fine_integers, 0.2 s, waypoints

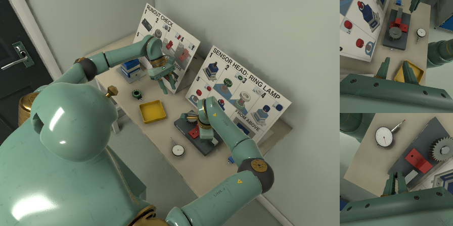R 487 -51 943, 0 -1 -100, 69 72 0, 9. L 548 209 993, -6 -57 -82, -99 10 0, 35. Base. Camera 33 -311 1827, 41 41 -81, 71 -70 0
48700,-5096,94287,11699,29082,-78,874,54802,20887,99340,17629,-19534,5545,3548,0,0,0

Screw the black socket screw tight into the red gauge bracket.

49156,-2404,94134,9373,29879,52,0,54804,20888,99339,17629,-19542,5530,3548,1,-8,0
